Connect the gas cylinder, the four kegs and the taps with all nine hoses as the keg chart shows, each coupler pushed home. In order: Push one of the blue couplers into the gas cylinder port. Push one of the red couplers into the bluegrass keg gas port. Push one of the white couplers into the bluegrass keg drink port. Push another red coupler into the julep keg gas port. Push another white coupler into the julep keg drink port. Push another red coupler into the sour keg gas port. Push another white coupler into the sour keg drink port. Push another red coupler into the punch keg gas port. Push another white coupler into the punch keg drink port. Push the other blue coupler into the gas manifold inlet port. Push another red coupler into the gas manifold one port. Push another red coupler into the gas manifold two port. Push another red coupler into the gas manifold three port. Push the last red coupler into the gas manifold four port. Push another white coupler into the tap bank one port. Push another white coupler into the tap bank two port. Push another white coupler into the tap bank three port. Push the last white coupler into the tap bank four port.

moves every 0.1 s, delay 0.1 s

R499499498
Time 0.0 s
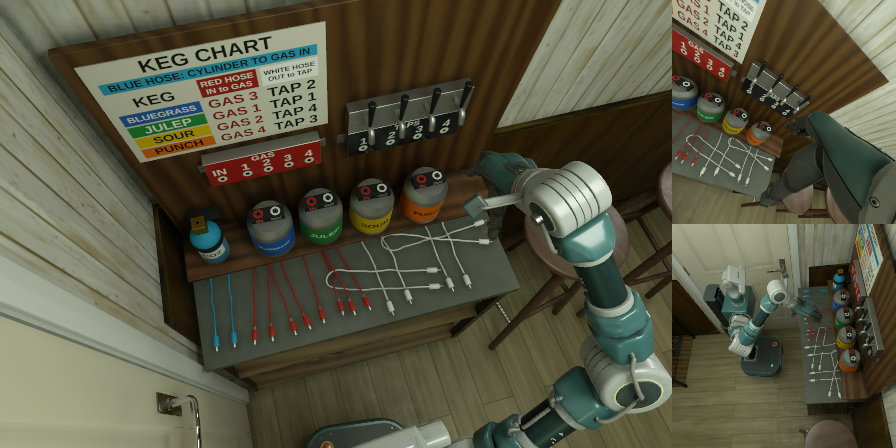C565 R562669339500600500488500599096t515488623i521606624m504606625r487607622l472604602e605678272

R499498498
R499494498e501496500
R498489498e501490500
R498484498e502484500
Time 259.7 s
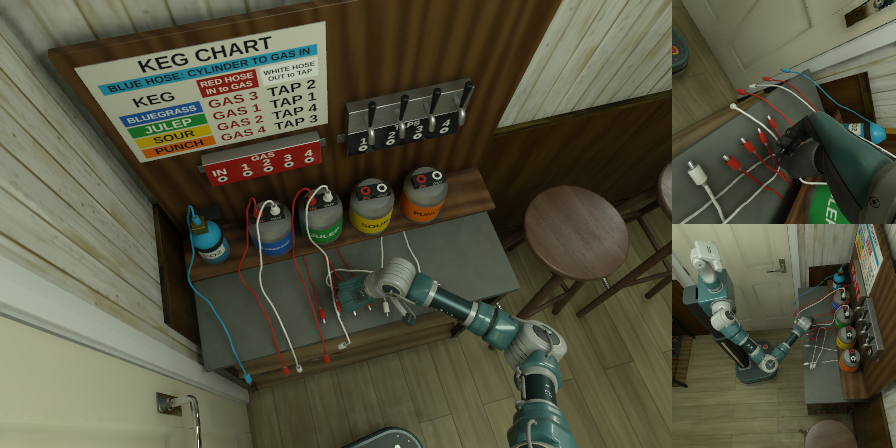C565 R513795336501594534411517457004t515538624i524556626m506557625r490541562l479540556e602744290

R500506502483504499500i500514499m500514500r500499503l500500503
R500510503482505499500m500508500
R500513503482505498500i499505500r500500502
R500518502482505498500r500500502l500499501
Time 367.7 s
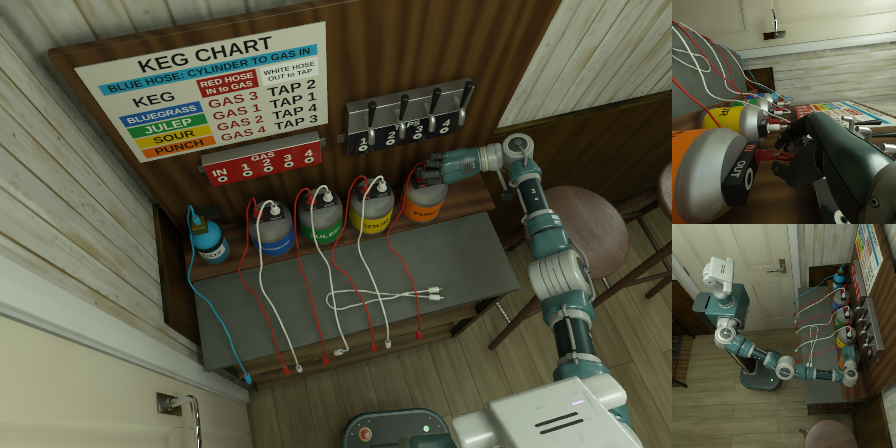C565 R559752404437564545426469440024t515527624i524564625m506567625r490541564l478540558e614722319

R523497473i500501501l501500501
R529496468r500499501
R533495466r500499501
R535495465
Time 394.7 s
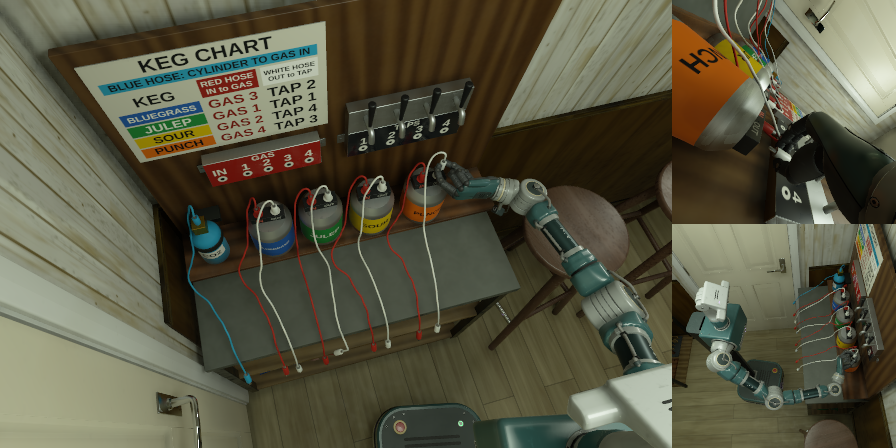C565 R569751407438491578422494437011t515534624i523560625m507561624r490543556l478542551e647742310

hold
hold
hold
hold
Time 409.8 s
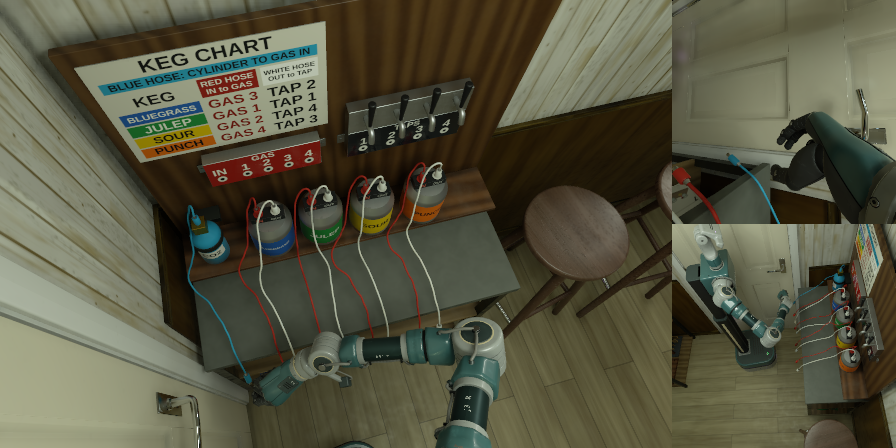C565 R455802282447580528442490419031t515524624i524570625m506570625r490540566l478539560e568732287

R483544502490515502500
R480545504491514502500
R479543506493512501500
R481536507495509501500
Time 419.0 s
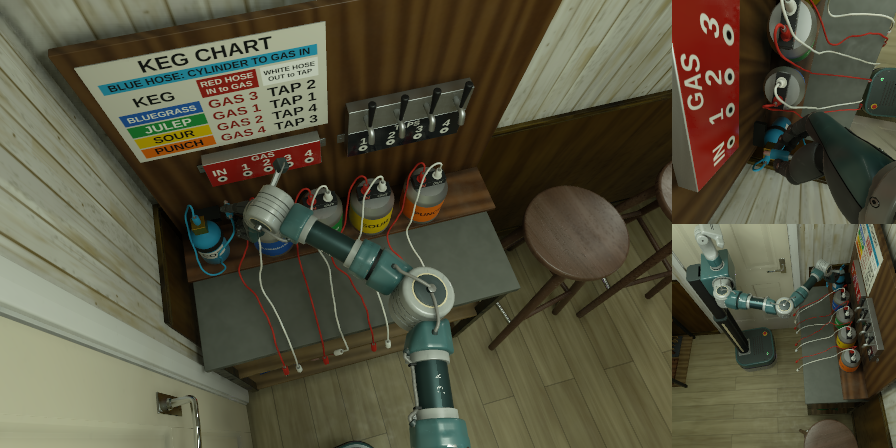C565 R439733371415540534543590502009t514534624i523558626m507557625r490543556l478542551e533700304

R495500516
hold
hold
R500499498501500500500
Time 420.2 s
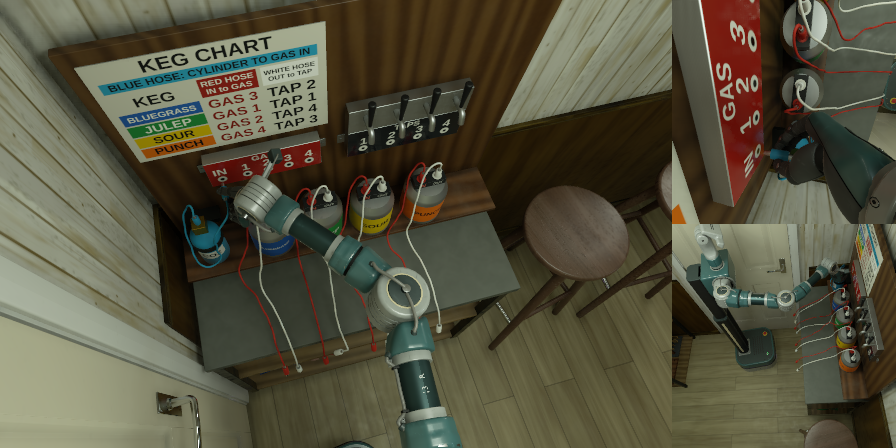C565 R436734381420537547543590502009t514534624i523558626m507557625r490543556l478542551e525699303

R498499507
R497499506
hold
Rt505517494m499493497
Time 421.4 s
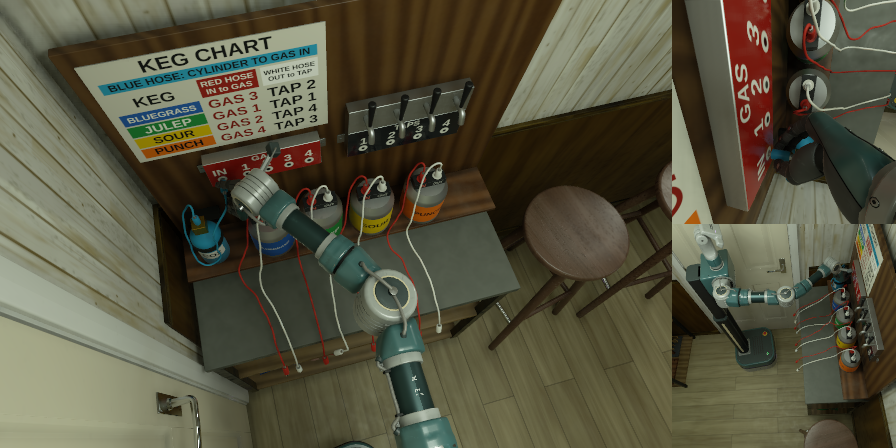C565 R436734384420538547543590502009t514534624i523558625m506557625r490543556l478542551e520698303

hold
Rt503509498i499494498m500497499
Rt501500500i500500501m500499500
Rt500499500i500501500m500501500
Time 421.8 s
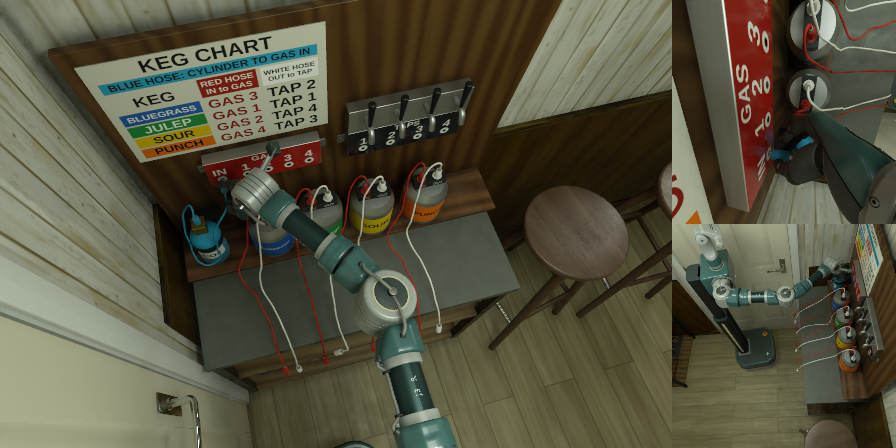C565 R436734384420538547543590502011t513533624i523559626m506557626r490543556l478542551e520698303

Rt501498500i500502500m500502500
Ri500502499m500502499
Rt501498500i500503500m500503500
Rt500496500i500504500m500504500
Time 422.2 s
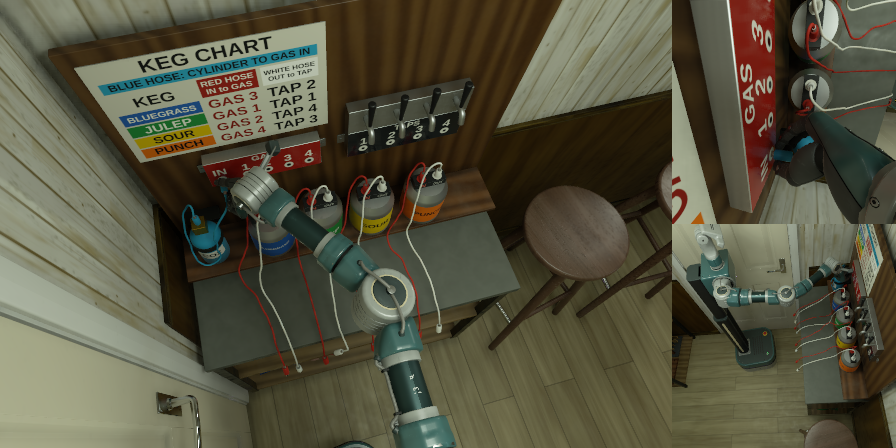C565 R435734385420537547543590502015t514530624i523561626m506560625r490543556l478542551e520698303

Rt500497500i500504500m500505500r500499501l500499501
Rt501499500r500499502
Rr500498506l501498505
Rm500501500r500499504l501499504
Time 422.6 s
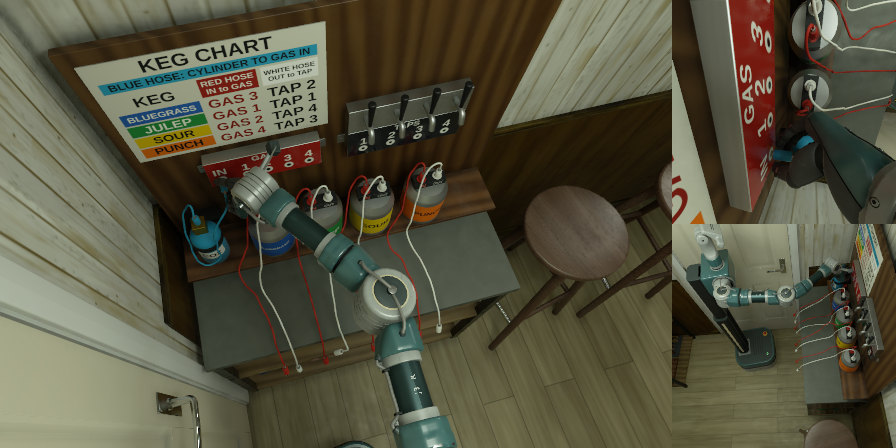C565 R435734385420537547543590502021t514528624i523565625m506564625r490541560l478540554e520698303

Rr500498507l501499506
R500499495498501500500
R502498491495503499500r500499504l500499504
R503496488493505498500l500500502
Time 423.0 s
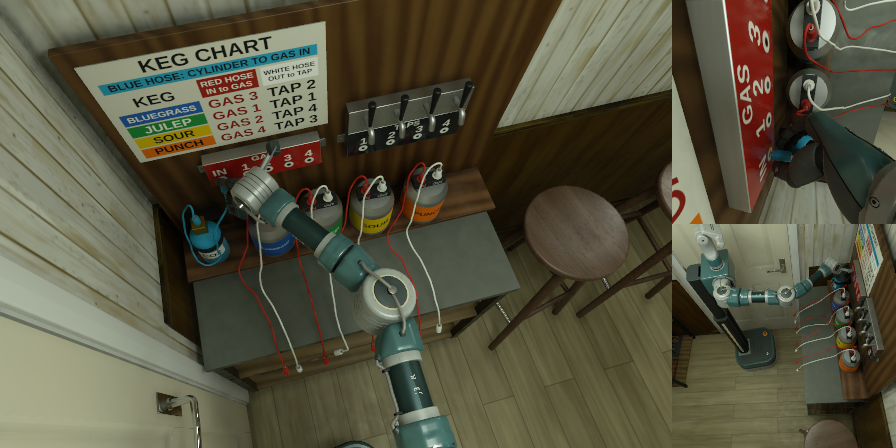C565 R436734383422540547544590496021t515529624i523565625m506565625r490540565l479539559e520697303

R504496487492505497500l500500501
R503497487491505497500
R503497487491505497500
R502497489493504498500
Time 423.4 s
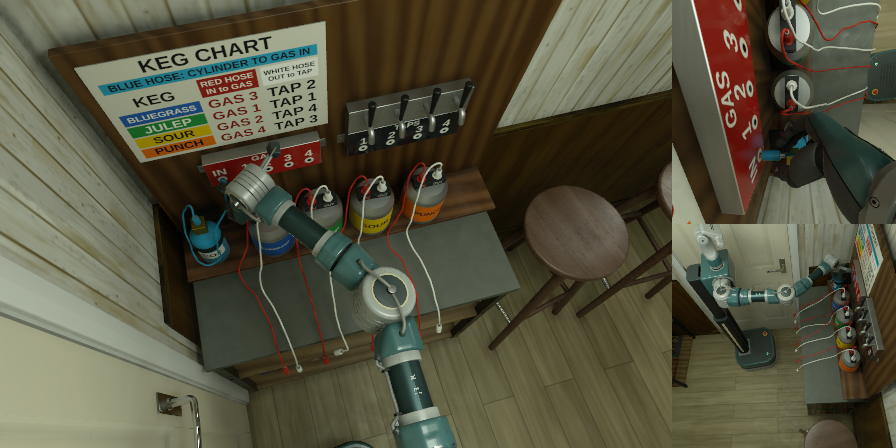C565 R438733378427549547546587482021t515529624i523565625m506565625r490540566l479539560e519695303

hold
R500499497499501499500
R500500498
hold
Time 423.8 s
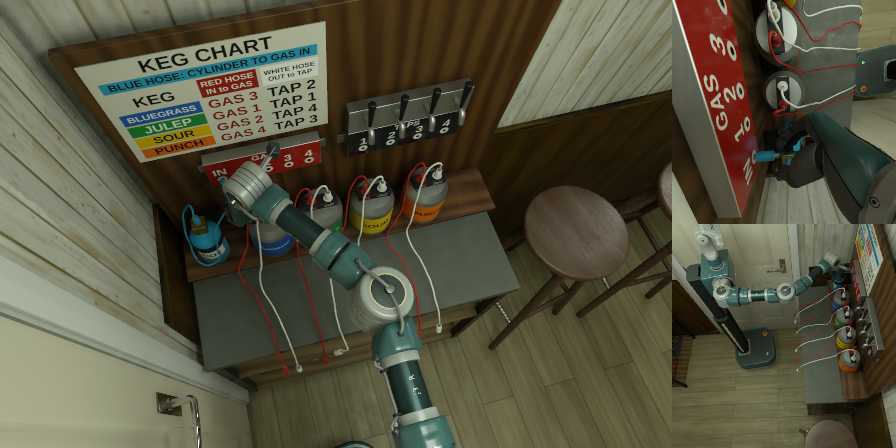C565 R438733378428550548547586480021t515529624i523565625m506565625r490540566l479539560e518694302

Rt500504500i500495500m500495500
R501500498
Rt500504500i500495500m500495500
R501500497t500504500i500494500m500495500
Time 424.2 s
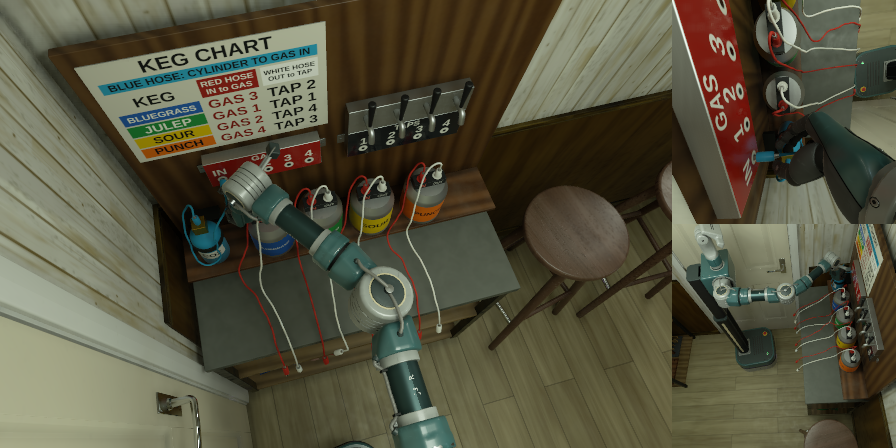C565 R438733378428550548547586480012t515533624i523560626m506560625r490540566l479539560e518694302

Rt500504500i500495500m500495500
Rt500504500i500494500m500494500
Rt500504500i500494499m500494499
R500499499t500499500i500494499m500494499
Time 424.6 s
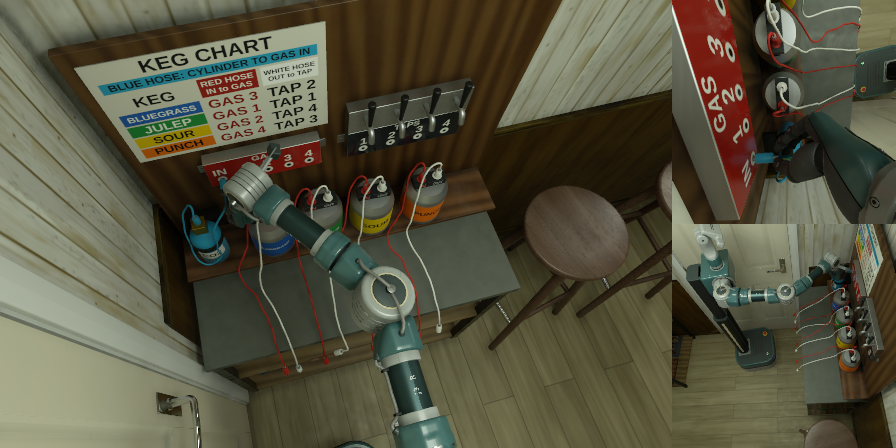C565 R438733378428550548547586480004t515535625i523553626m506556626r490540566l479539560e519694303

R499499500i500495499m500493499
R498500501i500496500
R498500503i500497500m500498500
R497500506t502509498i499499499m499496497l500500499
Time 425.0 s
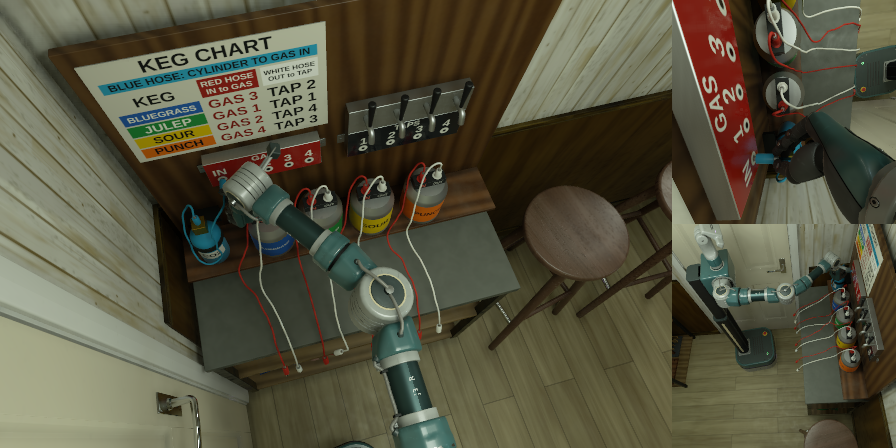C565 R438733378428550547547586480003t513533624i524548625m507553626r490540565l479539560e518694302

R497500508t502511498i499499499m499495497r500501498l500500498
R496499509l500500497
R495499511r500500497
R494500512i500499500r499500498
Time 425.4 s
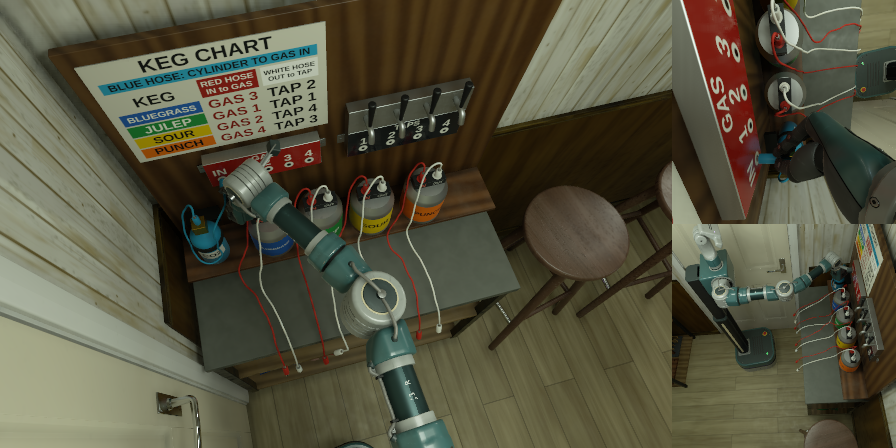C565 R438733379428551547547586479000t512535624i523548625m506553626r491541563l478539557e513693301

R494500512
R494500510
R494500508
R495501503t506508498i499496498m500490496r500501499l501501499
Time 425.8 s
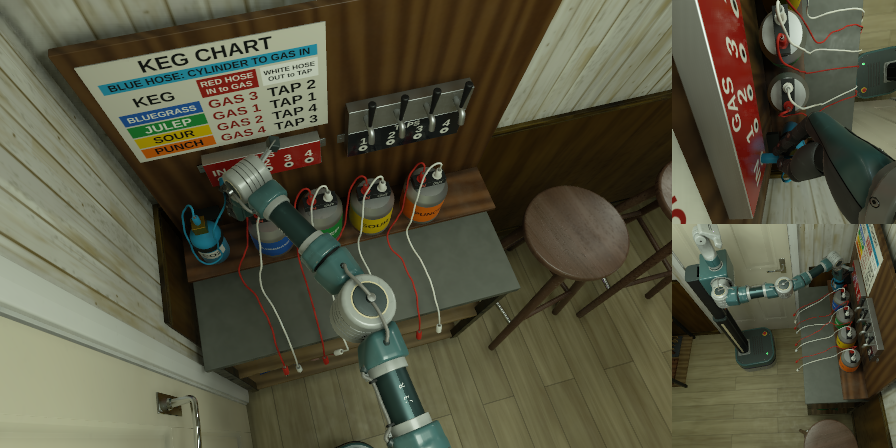C565 R438732382428551547547586480000t508539623i524549625m506556627r490541562l478539556e509692300

R497502498t508508498r500501498
R498502495t508509498i499495498m499488495l501501498
R498501494t508511497m499488495r500500498
R498501494t508513496i498495498l500500498
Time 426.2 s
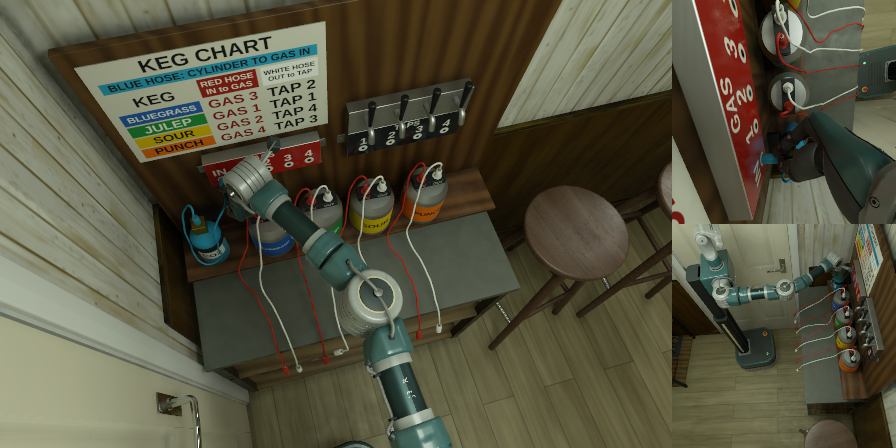C565 R438733381428550548547586480000t509537624i524547624m507555628r490541560l479541554e514693301

Rt508515496m499487494r500501498
Rt507517495i498495498r500501498
hold
Rt507515495i499497499m499489494
R497500497t507504498i501508502m500500496r500500502l500500502
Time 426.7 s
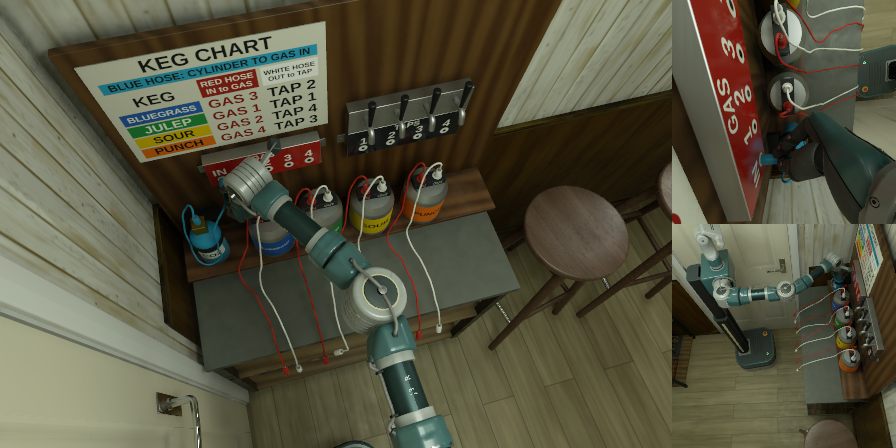C565 R438733381428550548547586480000t509537624i522545624m506555628r490542558l478540553e515694302

R498500497t506491500i502518503m500512498r500500504l501498503
R498500498t506486500i502522502m500515499r500498506l501499505
R501498495t505484501i501521500m500514499
R508493491t502488500i500513498m500507499r500498503l500500503
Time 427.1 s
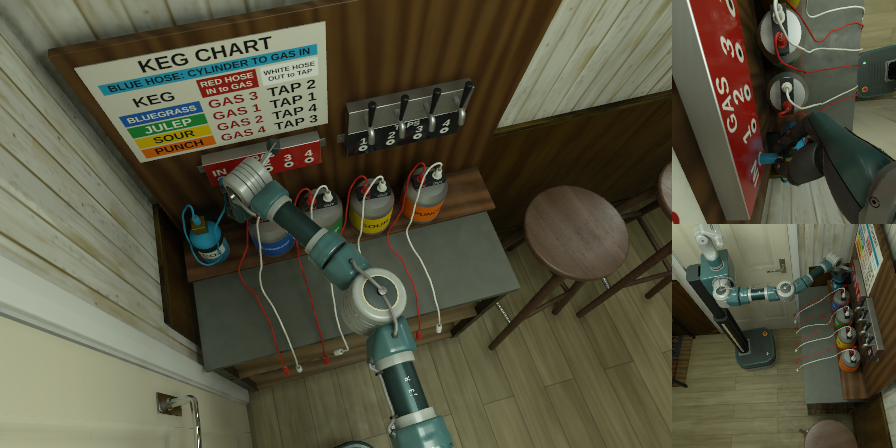C565 R438733381428550548547586480021t515528624i524562626m506567626r490541563l479539557e515694302

R518486482t500497500i499505499m500501499r500500502
R527480474
R530478466499500501500t499502500
R531481461497502501500
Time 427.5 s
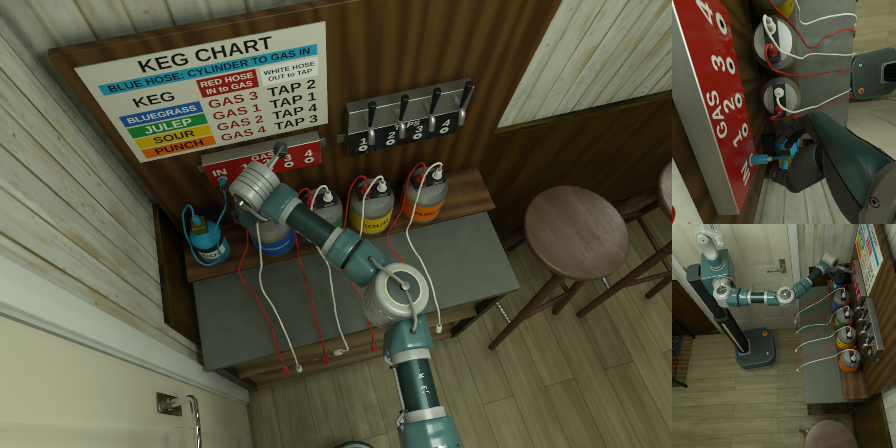C565 R446727373428550548547586480033t515522624i523570625m506570625r490540566l479539559e533693305

R530488456493504500500
R528497453489506500500
R526504451487507500500
R525508450486509501500
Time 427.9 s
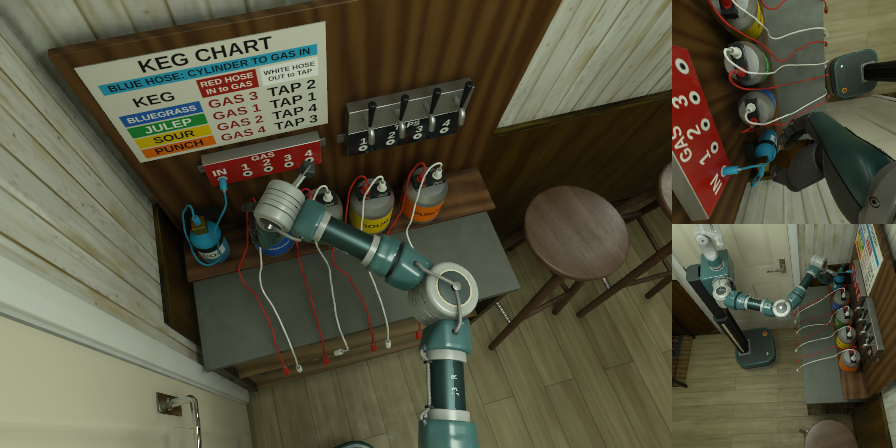C565 R458724355431554547544584468032t515523624i523570625m506570625r490540566l479539559e550694304

R525510450484510501500
R525511450483510501500
R524512451483510501500
R523513451483510501500e530509490
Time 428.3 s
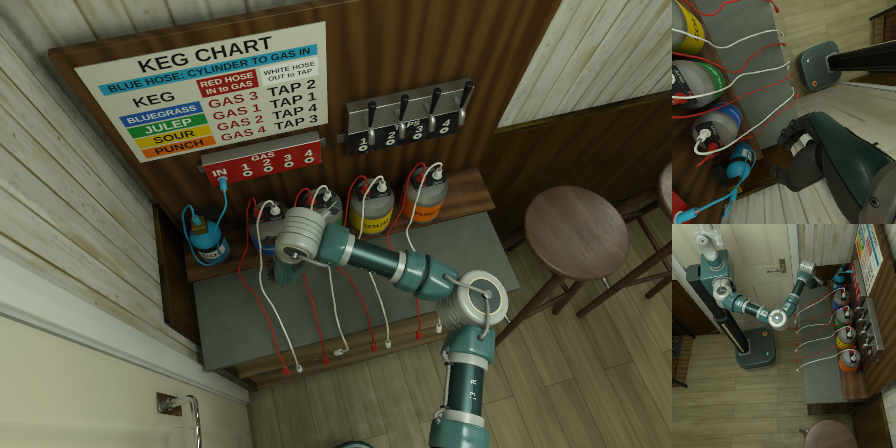C565 R468728335436563544536576445032t515523624i523570625m506570625r490540566l479539559e562698300

R523515451483510501500e529508489
R523516452483511501500
R523518454483512501500
R522520456483512502500
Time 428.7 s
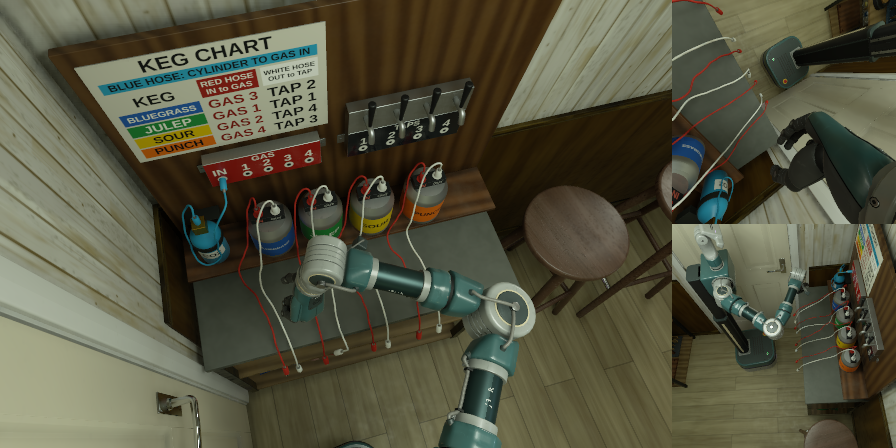C565 R478735316441571539524562425032t515523624i523570625m506570625r490540566l479539559e575701295

R521524458484512503500
R521527461485512503500
R521530465485513504500
R520533468486514504500
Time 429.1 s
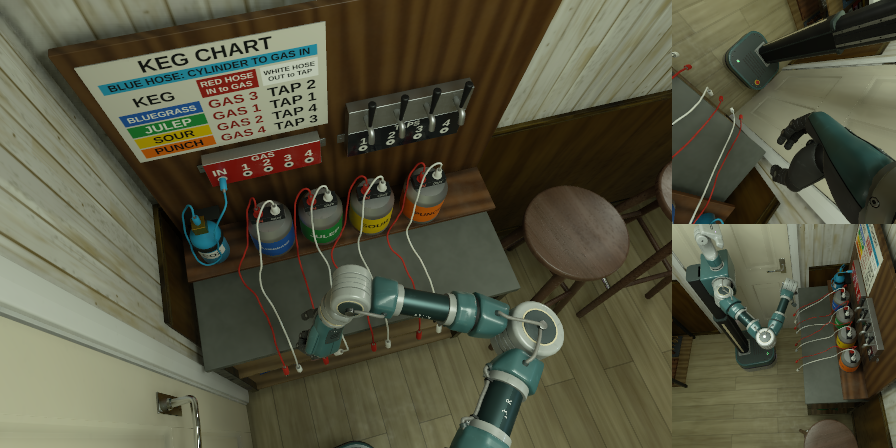C565 R488747298444576533505542409032t515523624i523570625m506570625r490540566l479539559e588706286

R519536472487514505500
R518540476488514505500
R517544481489515506500
R515547485490516506500
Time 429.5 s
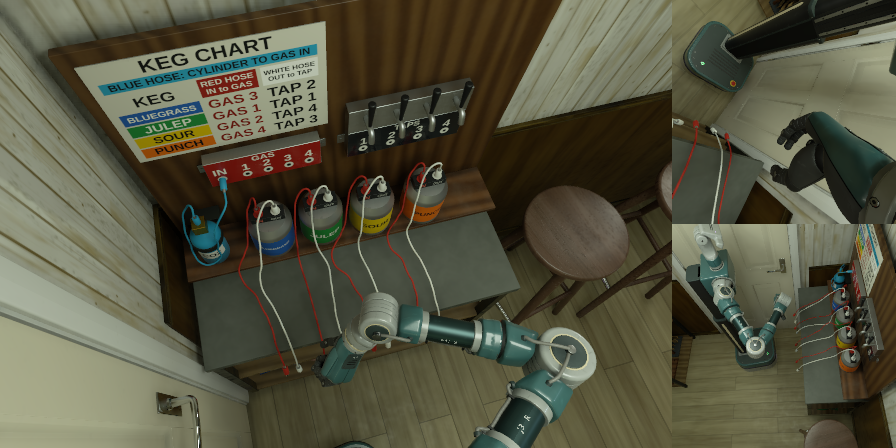C565 R496764288445577531483526405032t515523624i523570625m506570625r490540566l479539559e600709274

R514549490492517506500
R512552494493517506500
R511554498493517507500e507507488
R509555501494517507500
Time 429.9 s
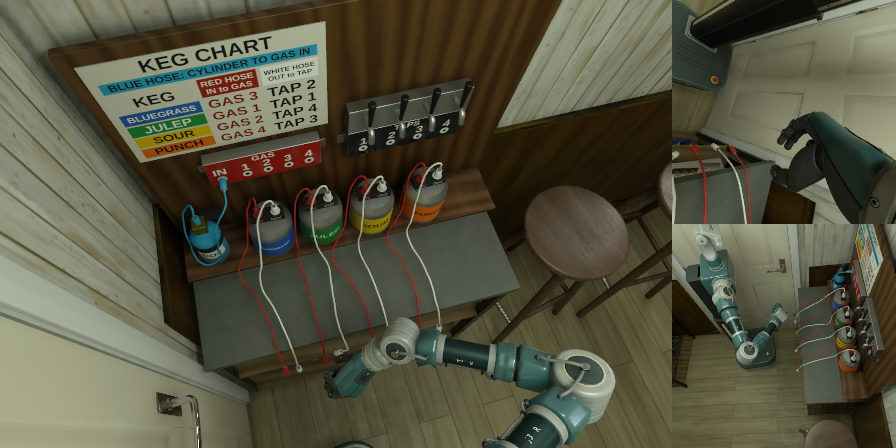C565 R501782285446576535461514409032t515523624i523570625m506570625r490540566l479539559e604711267

R507554503495517507500
R505555503495516506500
R503555505495516506500
R500555508495516506500
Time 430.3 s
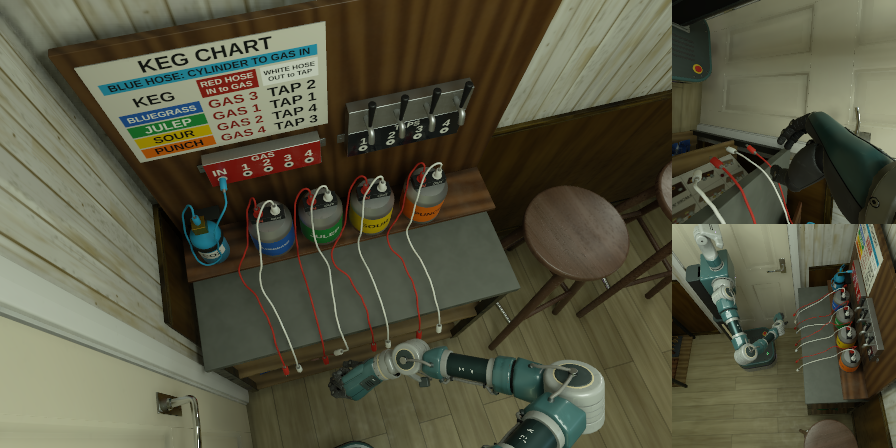C565 R504805287447574541440502420032t515523624i523570625m506570625r490540566l479539559e603722264

R496553510495515505500
R491550512496513505500
R488543514497511504500
R487534513498508503500
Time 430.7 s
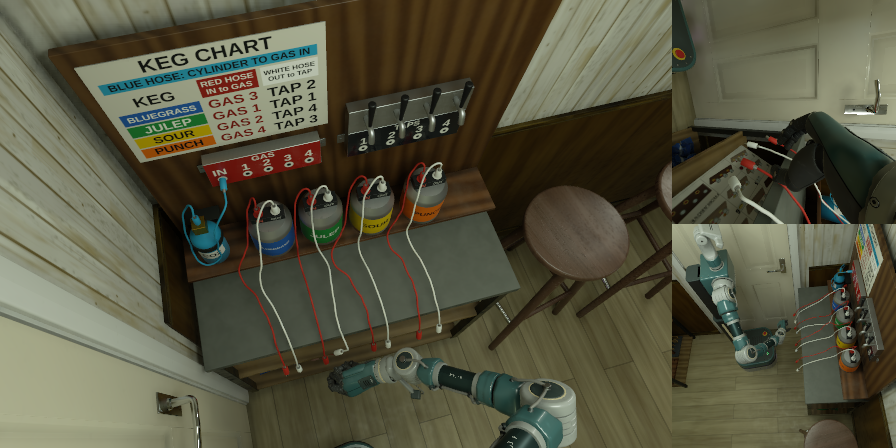C565 R502826292450573546426491433032t515523624i523570625m506570625r490540566l479539559e595741257

R490521510499505502500
R494509504
hold
hold
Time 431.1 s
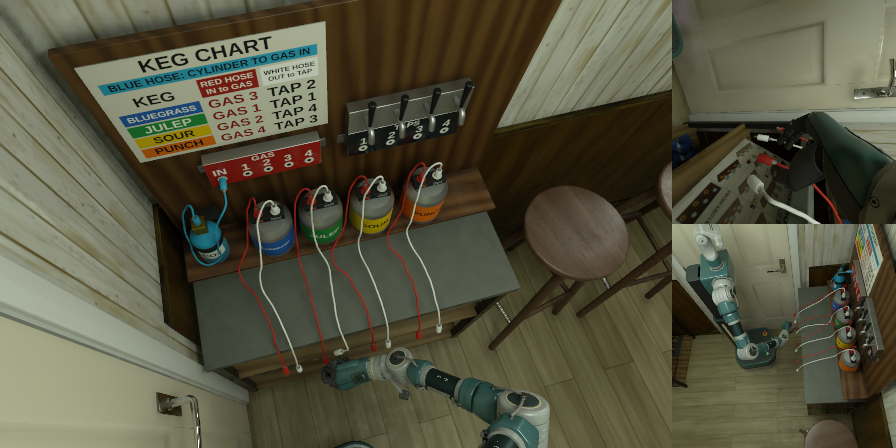C565 R499834296451573548422488438032t515523624i523570625m506570625r490540566l479539559e590746256

hold
R495506503499500498500
R490513507498499497500
R487517510498499497500
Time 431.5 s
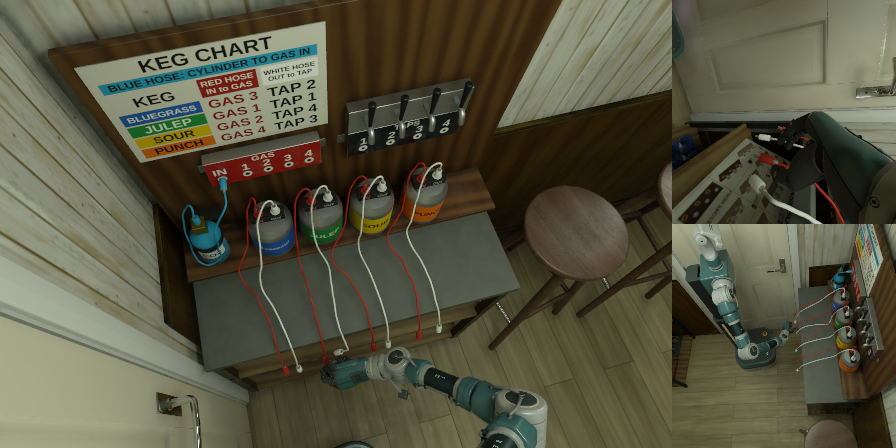C565 R497838298453575546422489438032t515523624i523570625m506570625r490540566l479539559e587748258

R488517509
R490515507499500498500
R491512507
R494507504
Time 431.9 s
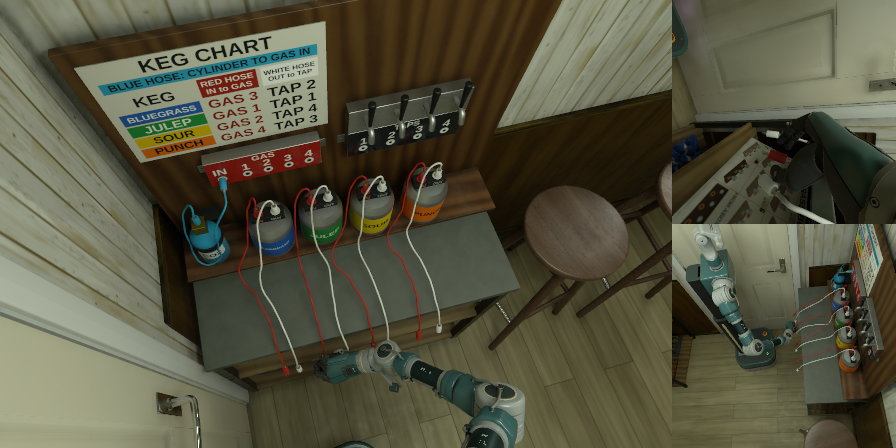C565 R493844302454576545422490438032t515523624i523570625m506570625r490540566l479539559e580752261

hold
hold
hold
hold
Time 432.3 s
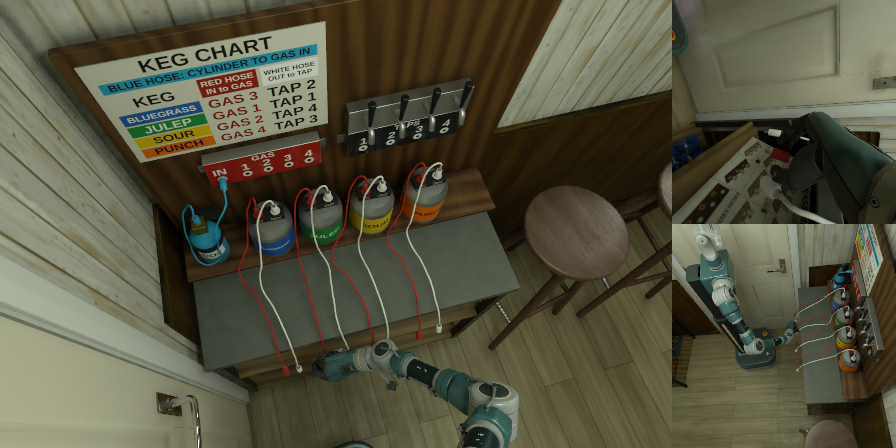C565 R493844302454576545422490438032t515523624i523570625m506570625r490540566l479539559e579752261

hold
R500499499t500503500i500497500m500496500
Ri500496500
Rm500495500
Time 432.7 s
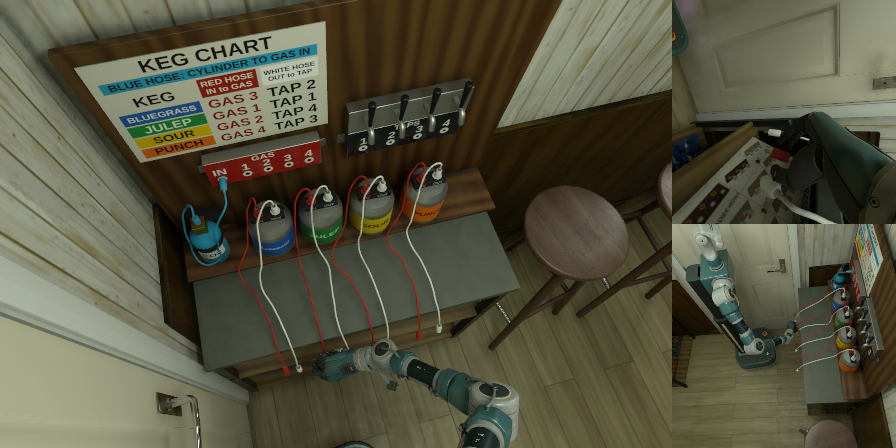C565 R493844302454576545422490438026t515525624i523567625m506566625r490540566l479539559e579752261

R500499498t500503500i500496500m500495500
Ri500496500m500495500
Ri500496500m500495500
Rt500503500i500496500m500495500
